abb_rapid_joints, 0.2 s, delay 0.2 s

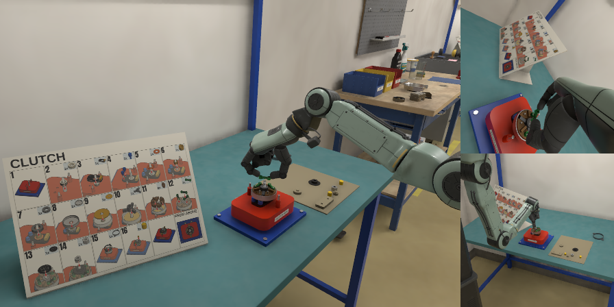R joints -14 7 102 16 -72 -39, 583 190 143, 14 -8 -99, 64 77 3, 14, tips 23 33 129, 23 78 131, 8 54 75, -13 51 67. Torso joints 841. Base. Camera -148 694 587, 81 -43 -39, -46 -89 3
MoveAbsJ [-14.0,6.6,102.0,16.3,-72.5,-38.9], vmax, fine, tool0;
g_MoveTo 14.4;
Set_thumb [22.6,32.8,128.9];
Set_index [23.1,78.3,131.4];
Set_middle [8.3,54.3,75.3];
Set_ring [-13.4,51.4,67.4];
Set_torso [841.1];
Set_base [0.0,0.0,0.0];

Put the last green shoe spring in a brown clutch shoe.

MoveAbsJ [-14.6,5.7,98.6,17.1,-68.8,-40.6], vmax, fine, tool0;
g_MoveTo 0.0;
Set_thumb [22.6,38.8,126.9];
Set_index [24.4,69.0,127.6];
Set_middle [8.3,53.5,75.9];
Set_ring [-13.3,50.5,67.9];
